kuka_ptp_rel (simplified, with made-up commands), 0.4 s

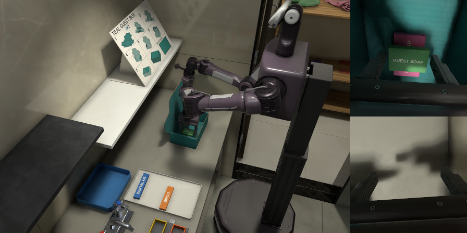R joints 22 1 11 79 -22 -85 10, 612 -271 101, 27 4 -96, 2 -100 -3, 110. L joints 75 7 -110 70 -64 -7 64, 472 13 32, 0 0 -100, -100 -1 0, 76. Torso joints 829. Base. Camera 52 1225 1276, 29 -69 -66, -93 -37 -2

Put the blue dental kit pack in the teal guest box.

R: PTP_REL {A1 -0.03, A2 -0.01, A3 -0.01, A4 0.06, A5 0.00, A6 -0.02, A7 0.01}
L: PTP_REL {A1 5.84, A2 5.35, A3 4.34, A4 12.03, A5 -5.97, A6 -2.09, A7 5.59}
